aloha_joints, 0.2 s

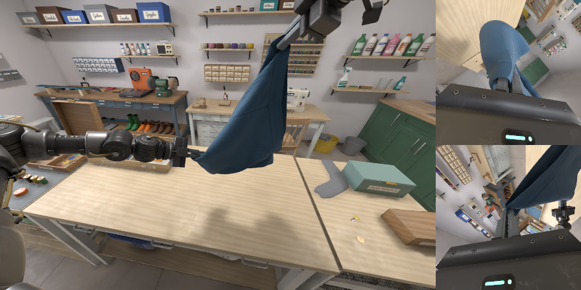R joints 143 17 -100 78 -58 19 63, 614 -34 1576, 66 47 -59, -65 -5 -76, 3. L joints 105 60 -119 118 -7 -3 33, 581 197 1195, 54 -74 -41, 64 5 76, 4. Torso joints 857. Base. Camera 137 24 1570, 80 19 -57, 23 -97 0
[1.837, 1.042, -2.081, 2.060, -0.114, -0.044, 0.583, 0.04, 2.503, 0.303, -1.738, 1.359, -1.005, 0.334, 1.106, 0.03, 0.857, 0.000, 0.000, 0.000]

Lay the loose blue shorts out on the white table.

[1.839, 1.042, -2.081, 2.059, -0.117, -0.043, 0.583, 0.00, 2.503, 0.309, -1.736, 1.367, -1.001, 0.328, 1.108, 0.00, 0.857, 0.000, 0.000, 0.000]
